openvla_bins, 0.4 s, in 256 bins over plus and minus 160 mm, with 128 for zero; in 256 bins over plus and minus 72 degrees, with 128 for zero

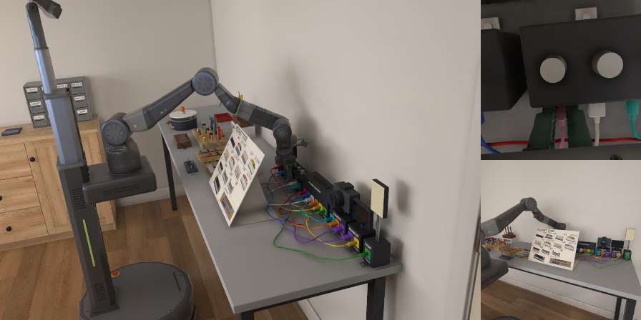R 208 80 1861, 17 90 40, 27 35 -90, 11. Base. Camera 1619, -7 -93 -37

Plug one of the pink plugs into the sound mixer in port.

118 132 126 128 128 128 0 129 128 128
